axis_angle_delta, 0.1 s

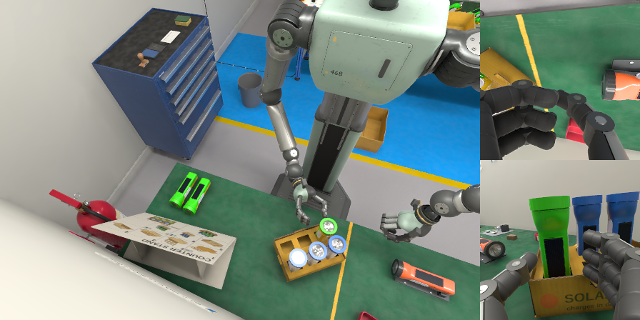R 405 46 907, 75 65 12, 65 -76 -1, 52, tips 0 -36 145, 23 34 147, 0 34 147, -23 34 146. L 381 303 945, 25 -21 -94, 12 98 -19, 0, tips 0 1 145, 23 -11 109, 0 -11 108, -23 -10 108. Base. Camera 808 4 1872, -45 -30 -84, -45 89 -8

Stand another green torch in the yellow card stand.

right position: 0.3 -4.8 0.5; rotation: -0.39 0.60 -0.70 9.4; gripper: 5.3; thumb: 0.0 0.0 0.0; index: 0.0 0.1 0.0; middle: 0.0 0.1 0.0; ring: 0.0 0.0 0.0
left position: 0.0 0.0 0.0; gripper: 0.0; thumb: 0.0 0.0 0.0; index: 0.0 0.0 0.0; ring: 0.0 0.0 0.0
base: 0.0 0.0 0.0
